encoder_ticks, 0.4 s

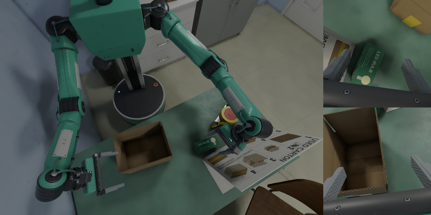R joints 69 2 -12 51 -117 106 -67, 774 -64 1044, -6 74 -67, 100 9 1, 110. L joints 70 34 -37 52 -100 103 -53, 759 359 974, 2 -50 -87, -90 -39 20, 86. Torso joints 597. Base. Camera 831 118 1658, -41 6 -91, 21 98 -3
2828,2076,1917,2628,720,3254,1285,110,2840,2434,1628,2636,909,3221,1448,86,597,0,0,2048

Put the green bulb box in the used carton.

2828,2076,1916,2628,720,3254,1285,110,2799,2471,1570,2698,855,3188,1315,86,597,0,0,2048
